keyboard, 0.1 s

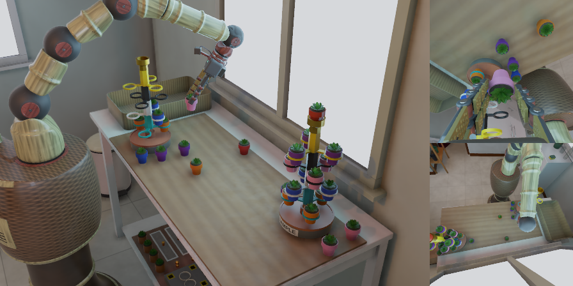R -96 726 1615, -54 84 1, -5 -1 -100, 46. Base. Camera 992, -1 50 87, 100 2 0

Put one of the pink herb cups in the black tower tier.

> a16 r6 w21 q2 j1 x3
